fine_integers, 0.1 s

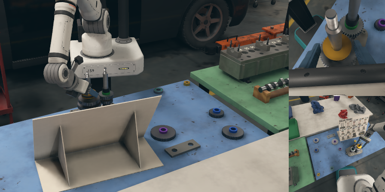R 468 -76 144, -56 49 -67, 66 75 0, 67. Base. Camera 1887 -135 902, -86 18 -48, 19 98 2
46791,-7595,14396,-8206,-21878,-3639,6747,0,0,0

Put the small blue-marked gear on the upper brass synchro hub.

47452,-8082,14971,-8209,-21867,-3645,6747,0,0,0
